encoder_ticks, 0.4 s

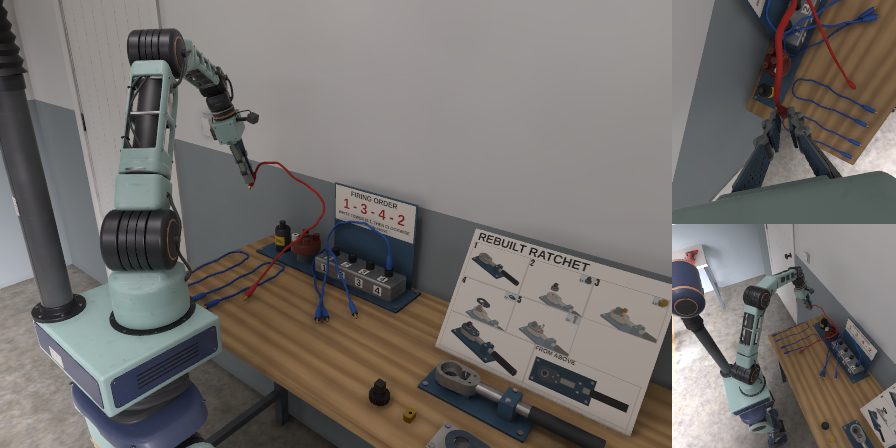R joints -43 32 -5 79 -14 60 96, 542 330 303, 29 -10 -95, -76 -63 -16, 14. Torso joints 451. Base. Camera -338 -742 737, 70 59 -40, 65 -76 1
1557,2416,1988,2942,1888,2735,3144,14,451,0,0,2048

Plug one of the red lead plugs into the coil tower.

1539,2588,1956,2805,1758,2689,3036,0,451,0,0,2048
